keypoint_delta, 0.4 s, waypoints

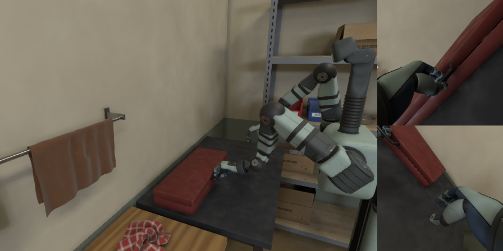R 357 474 1161, 0 100 0, -91 0 41, 30, tips 13 18 104, 18 61 105, 3 61 105, -10 61 102. L 139 562 952, -47 86 22, 77 52 -36, 0, tips 12 -35 103, 19 -47 106, 3 -46 104, -11 -48 101. Base. Camera 616, -1 30 95, 100 2 0

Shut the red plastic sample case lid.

R500500500t500500500i500500500m500500500r500500500 L501500500514511492484491506t500510501i500491499m500488501r500490500 B500500500
